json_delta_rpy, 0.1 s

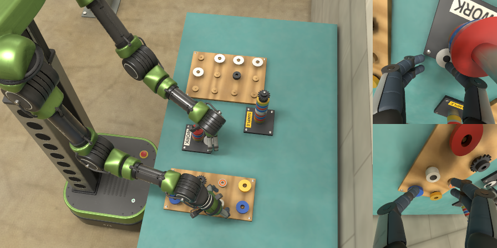R 621 -290 63, 23 41 -88, -70 70 14, 62, tips 0 -40 146, 12 39 147, -12 39 147. L 557 -39 33, 4 -12 -99, -26 96 -13, 40, tips 0 29 146, 12 -28 147, -12 -28 147. Base. Camera 672 -815 1604, -13 47 -87, 99 16 -6

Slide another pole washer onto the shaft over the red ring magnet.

{"right": {"grip": 0.50}, "left": {"position": {"x": -0.6, "y": -0.7, "z": -3.8}}}
